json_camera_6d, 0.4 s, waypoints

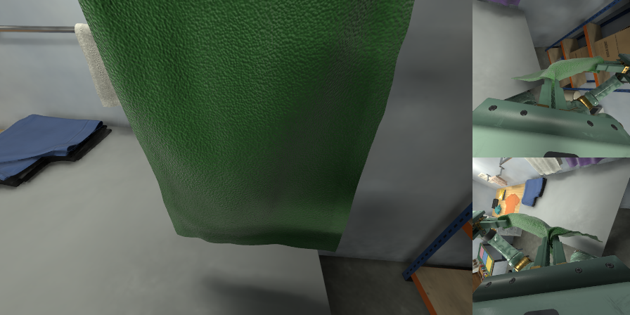R 94 -138 93, -61 30 73, 78 13 61, 8. L -110 -150 109, 67 38 64, 70 -5 -71, 3. Base. Head 5 38. Camera 1256, 0 -79 -62
{"right": {"position": [0.094, -0.138, 0.093], "rotation": [-0.092, -0.945, 0.315, 0.785, 0.126, 0.607], "gripper": 0.008}, "left": {"position": [-0.110, -0.150, 0.109], "rotation": [0.238, -0.926, 0.294, 0.702, -0.045, -0.710], "gripper": 0.003}, "base": [0.000, 0.000, 0.000], "head": [0.088, 0.662]}

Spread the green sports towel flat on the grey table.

{"right": {"position": [0.094, -0.138, 0.092], "rotation": [-0.091, -0.945, 0.315, 0.785, 0.126, 0.606], "gripper": 0.005}, "left": {"position": [-0.111, -0.150, 0.109], "rotation": [0.237, -0.926, 0.296, 0.703, -0.047, -0.710], "gripper": 0.000}, "base": [0.000, 0.000, 0.000], "head": [0.089, 0.663]}
